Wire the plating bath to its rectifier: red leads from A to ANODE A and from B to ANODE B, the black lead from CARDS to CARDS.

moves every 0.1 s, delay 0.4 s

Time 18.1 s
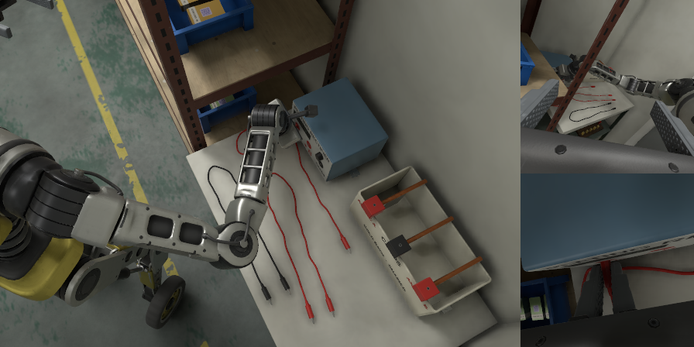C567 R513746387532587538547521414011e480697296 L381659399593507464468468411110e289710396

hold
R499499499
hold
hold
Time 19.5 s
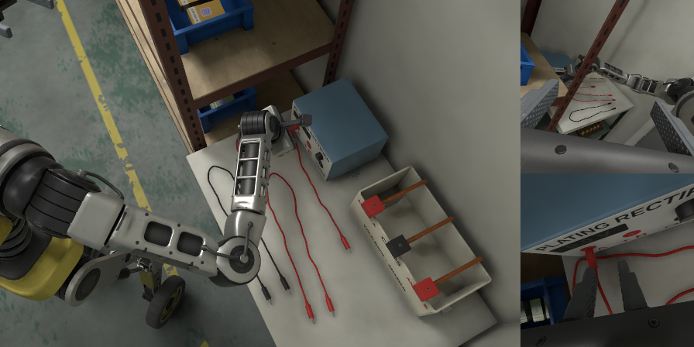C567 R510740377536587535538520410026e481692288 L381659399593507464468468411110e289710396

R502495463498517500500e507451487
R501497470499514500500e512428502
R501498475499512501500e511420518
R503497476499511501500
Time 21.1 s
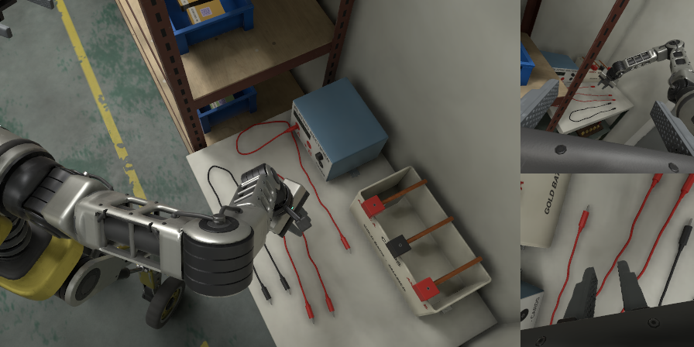C567 R518734314543589484445512418026e482630278 L381659399593507464468468411110e289710396

R516511465498519501500
R513514470498519501500
R510514477498518500500
R506512485498516500500
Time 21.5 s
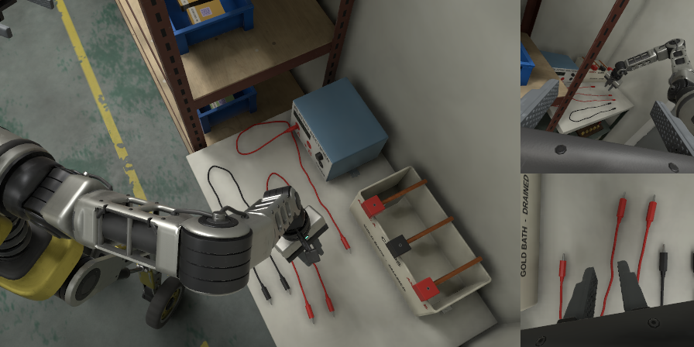C567 R524737297535589472423510437026e481628278 L381659399593507464468468411110e289710396

R503510492498513500500
R501506496499508500500
hold
hold
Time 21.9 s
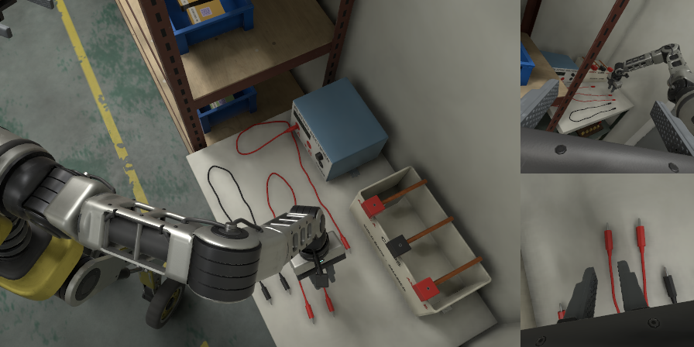C567 R529742285525589461409508460026e483636277 L381659399593507464468468411110e289710396

R502501498
R504504494
R505509489
R505512486
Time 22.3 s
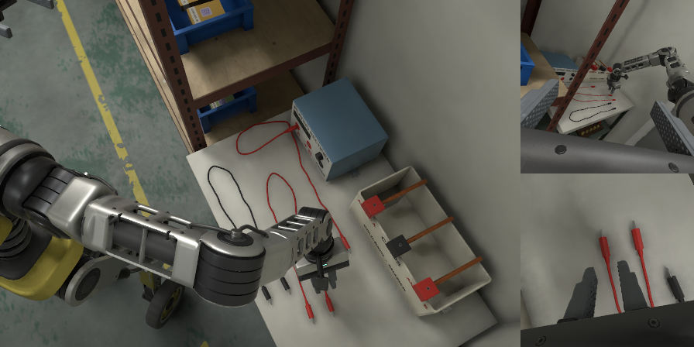C567 R530745284520588457405507469026e484641276 L381659399593507464468468411110e289710396

R505514486
R505516488
R504514491500499500500
R502512494
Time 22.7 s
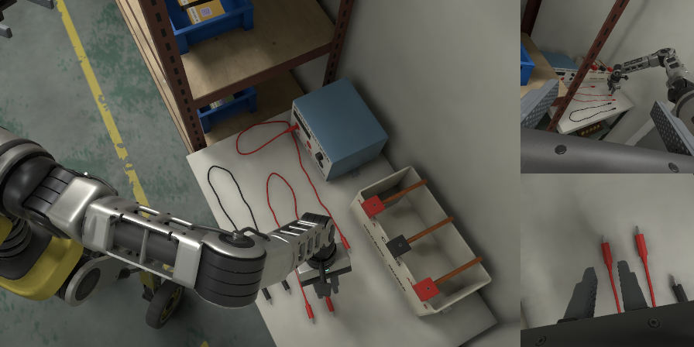C567 R532747281520588458405507469026e485642276 L381659399593507464468468411110e289710396

R502509496
R501506498
hold
hold
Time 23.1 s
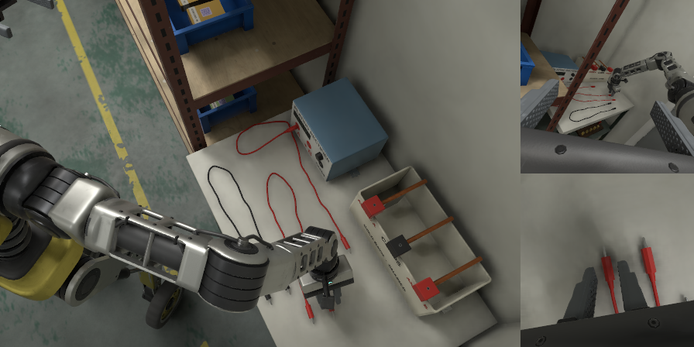C567 R534753276520588458405507468026e485647275 L381659399593507464468468411110e289710396

R500500500500500500474
hold
R500501500
hold
hold
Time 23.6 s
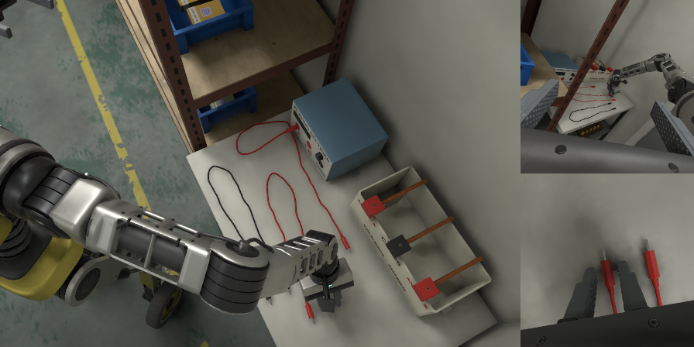C567 R534755275521588458405507468026e485650275 L381659399593507464468468411110e289710396

hold
R499495503
R498489506
R495481513500496500500
R492478522500490500500
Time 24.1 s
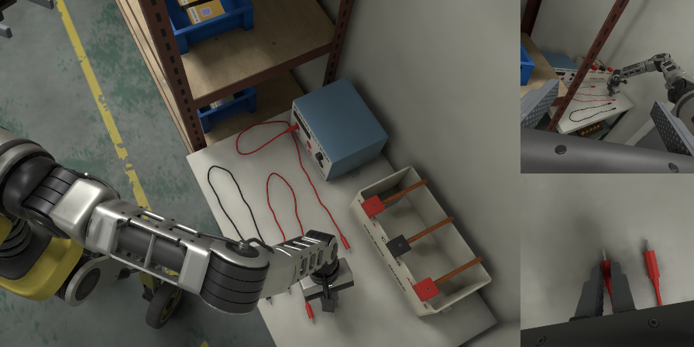C567 R534755275521588458405507468011e485650275 L381659399593507464468468411110e289710396

R490480528499485500500
R489484532499483501500
R489488534499482501500
R489490534499481501500
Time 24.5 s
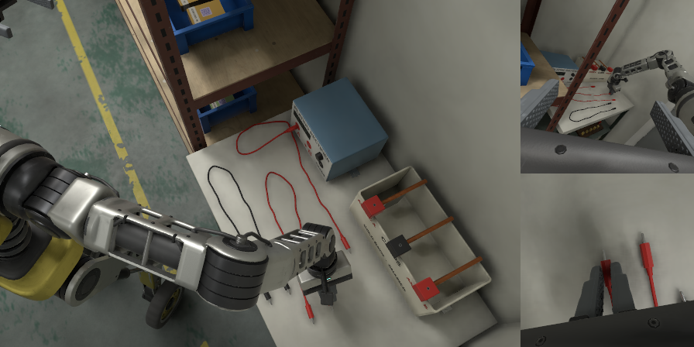C567 R532750279522588459407507464011e485645276 L381659399593507464468468411110e289710396

R488492535500481500500
R488493536500481500500
R488495537499481500500
R488497537499481501500e503506503
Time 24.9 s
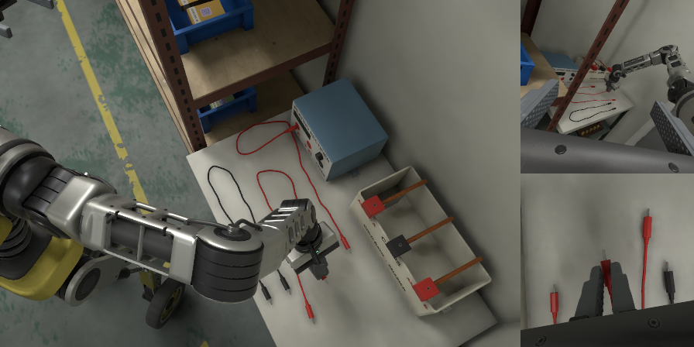C567 R527743293532588464419505441011e484638277 L381659399593507464468468411110e289710396

R488498537499481501500
R489498537500481500500
R489499538500481500500
R489500538499481501500
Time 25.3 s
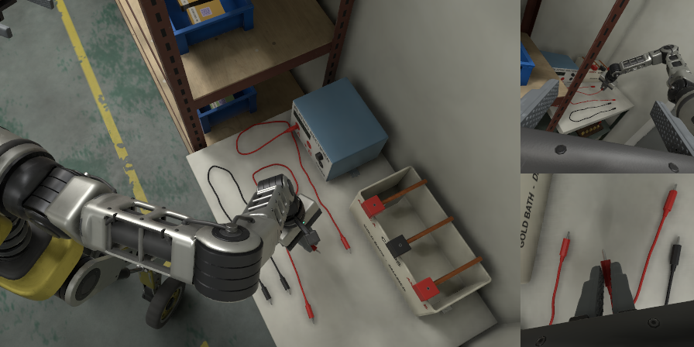C567 R522740309541588474439505421011e484638278 L381659399593507464468468411110e289710396

R489501538499481501500
R490501538500481500500
R491502538500482500500
R491503539500482500500
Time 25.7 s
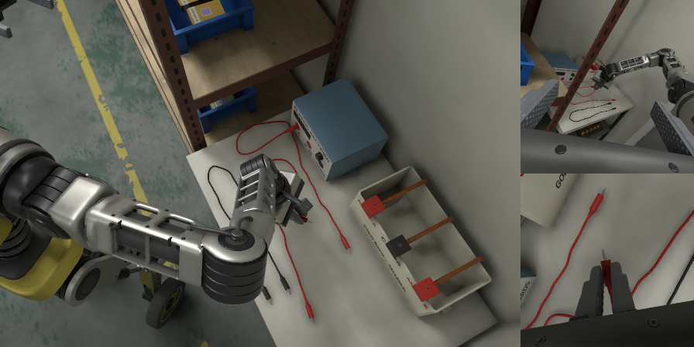C567 R516740325546588485464503407011e486644278 L381659399593507464468468411110e289710396

R492504539499481500500
R493504540499480500500
R495506540500481500500
R498508538500481500500
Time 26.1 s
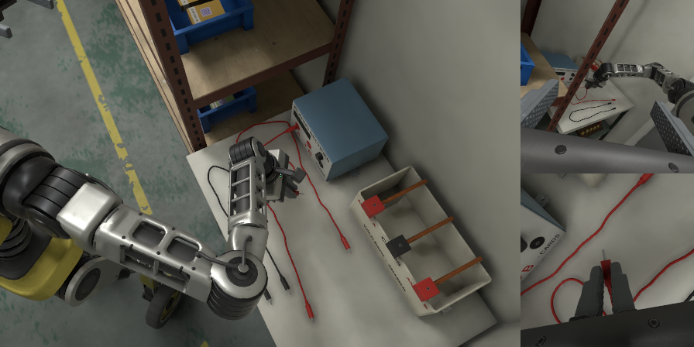C567 R512740341547588497491502400011e485666274 L381659399593507464468468411110e289710396

R502508532500481500500
R505508525499481500500
R506507516499484500500
R505505509500488501500
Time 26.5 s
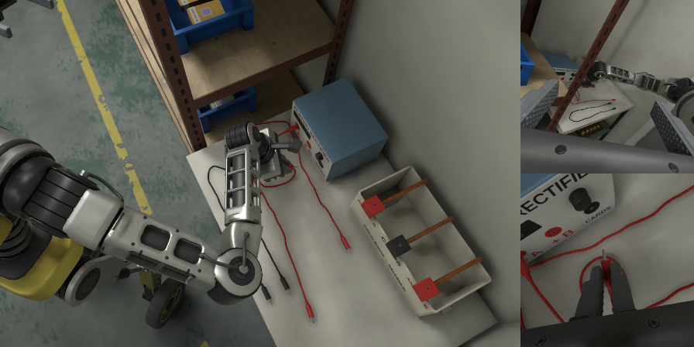C567 R509742358546588510519501402011e482685280 L381659399593507464468468411110e289710396

R503502503500493500500
R501500500500498500500
hold
hold
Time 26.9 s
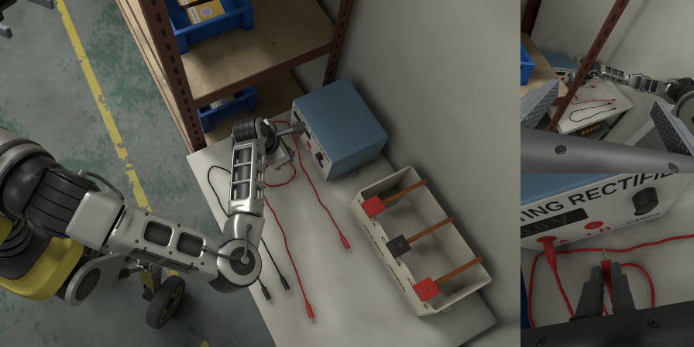C567 R511746368542588520544500410011e481689285 L381659399593507464468468411110e288710396

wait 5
R503501501
R507501503500499500500
R509500506
R511499507
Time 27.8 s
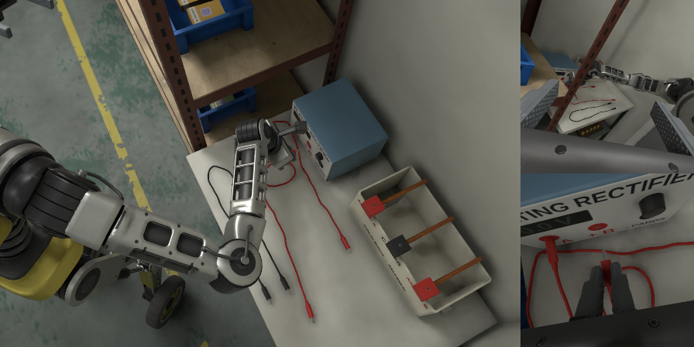C567 R511746368541588522547500412011e482689285 L381659399593507464468468411110e289710396

R511500506
R510500505
R510500505
R511500505
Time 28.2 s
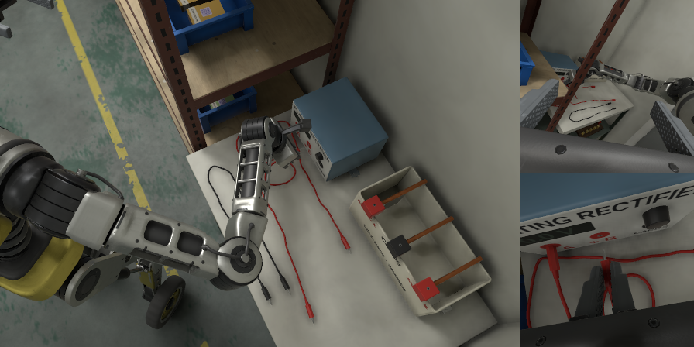C567 R514746370541589522548500412011e482689286 L381659399593507464468468411110e289710396

R513500506501500499500
R512500505
R513500506
R515500507
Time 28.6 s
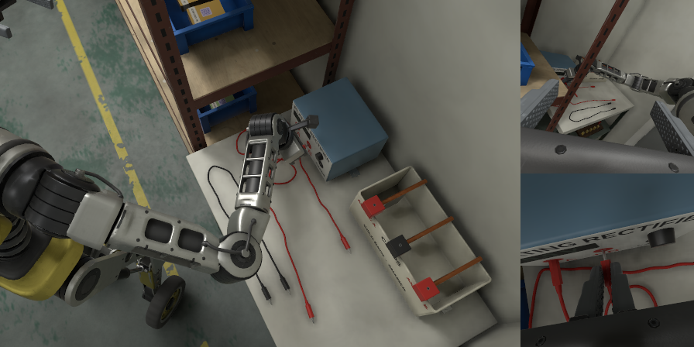C567 R518746372541589522548500412011e482691289 L380659398593507464468468411110e289710396

R513500506
R511500504
R505500502
R500500499
